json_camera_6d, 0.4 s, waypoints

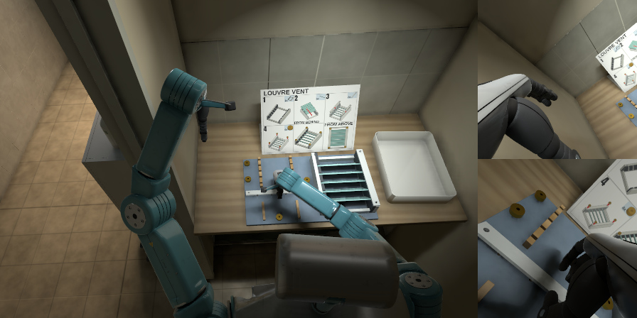R 162 130 1340, 4 68 73, -2 -73 68, 22, tips 16 21 106, 17 73 107, 6 44 74. L -92 -101 823, 4 57 82, 12 81 -57, 96, tips 15 12 123, 21 -106 124, 4 -106 125. Base. Camera 1216, -4 -57 -82
{"right": {"position": [0.162, 0.130, 1.340], "rotation": [-0.999, 0.046, 0.013, -0.025, -0.731, 0.681], "gripper": 0.022, "thumb": [0.016, 0.021, 0.106], "index": [0.017, 0.073, 0.107], "middle": [0.006, 0.044, 0.074]}, "left": {"position": [-0.092, -0.101, 0.823], "rotation": [0.992, -0.118, 0.035, 0.117, 0.812, -0.571], "gripper": 0.096, "thumb": [0.015, 0.012, 0.123], "index": [0.021, -0.106, 0.124], "middle": [0.004, -0.106, 0.125]}, "base": [0.000, 0.000, 0.000]}

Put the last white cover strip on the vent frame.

{"right": {"position": [0.164, 0.145, 1.364], "rotation": [-0.999, 0.049, 0.010, -0.029, -0.731, 0.682], "gripper": 0.023, "thumb": [0.016, 0.021, 0.106], "index": [0.017, 0.073, 0.108], "middle": [0.006, 0.044, 0.075]}, "left": {"position": [-0.092, -0.101, 0.823], "rotation": [0.992, -0.118, 0.035, 0.117, 0.812, -0.572], "gripper": 0.096, "thumb": [0.015, 0.012, 0.123], "index": [0.021, -0.106, 0.124], "middle": [0.004, -0.106, 0.125]}, "base": [0.000, 0.000, 0.000]}
